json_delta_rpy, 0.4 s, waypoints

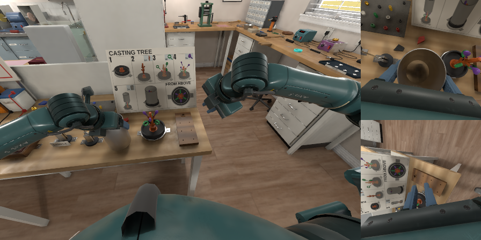R 442 -187 174, 57 5 -82, -76 -36 -55, 19. L 492 156 97, 54 -8 -84, -16 -99 -1, 89. Base. Camera 110 -17 461, 70 -15 -70, -21 -98 0

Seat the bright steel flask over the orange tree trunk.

{"right": {"position": {"x": -1.1, "y": 0.1, "z": 0.1}}, "left": {"position": {"x": 1.4, "y": -8.7, "z": 117.3}, "rotation": {"roll": -0.1, "pitch": -0.1, "yaw": -1.1}, "grip": 0.72}}
